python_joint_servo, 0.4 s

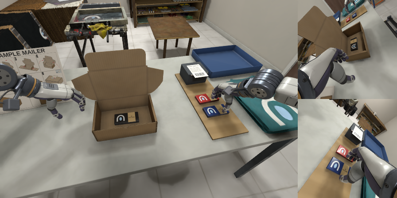R joints 56 87 -68 116 60 -48 40, 493 -415 72, 0 0 -100, 100 0 0, 68, tips 15 6 124, 21 88 125, 4 88 125, -12 89 121, -27 90 109. L joints 53 50 -42 104 89 -79 -28, 522 195 133, 0 0 -100, -34 94 0, 62, tips 15 -8 124, 21 -85 125, 4 -86 125, -13 -86 121, -28 -88 109. Torso joints 640. Base. Head -12 46. Camera 129 -17 553, 68 -14 -72, -21 -98 0
right.servo_j([0.978, 1.525, -1.195, 2.021, 1.051, -0.842, 0.690])
right.gripper.move(0.068)
right.move_thumb(0.015, 0.006, 0.124)
right.move_index(0.021, 0.088, 0.125)
right.move_middle(0.004, 0.088, 0.125)
right.move_ring(-0.012, 0.089, 0.121)
right.move_little(-0.027, 0.090, 0.109)
left.servo_j([0.926, 0.881, -0.734, 1.819, 1.552, -1.378, -0.494])
left.gripper.move(0.062)
left.move_thumb(0.015, -0.008, 0.124)
left.move_index(0.021, -0.085, 0.125)
left.move_middle(0.004, -0.086, 0.125)
left.move_ring(-0.013, -0.086, 0.121)
left.move_little(-0.028, -0.088, 0.109)
torso.move(0.640)
base.move(0.000, 0.000, 0.000)
head.move(-0.209, 0.803)

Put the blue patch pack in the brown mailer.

right.servo_j([0.968, 1.526, -1.203, 2.013, 1.041, -0.823, 0.689])
right.move_middle(0.004, 0.089, 0.125)
right.move_ring(-0.012, 0.088, 0.121)
right.move_little(-0.027, 0.091, 0.109)
left.move_middle(0.004, -0.085, 0.125)
left.move_ring(-0.012, -0.086, 0.121)
left.move_little(-0.028, -0.087, 0.109)
